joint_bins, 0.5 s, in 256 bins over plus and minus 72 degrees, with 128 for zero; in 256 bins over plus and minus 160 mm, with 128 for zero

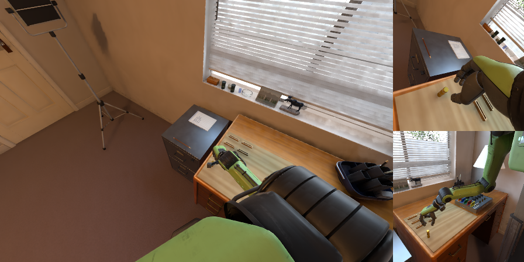R joints -18 23 109 -58 37, 391 -309 109, 2 -1 -100, 92 -40 2, 29, tips 15 24 125, 24 69 126, 7 69 125, -10 40 66. Torso joints 854. Base. Head -28 52. Camera 117 -35 842, 54 -29 -79, -47 -88 0

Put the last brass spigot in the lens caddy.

128 128 128 128 128 78 128 128 128 128 128 128 128 128 128 128 128 128 128 128 128 132 128 128
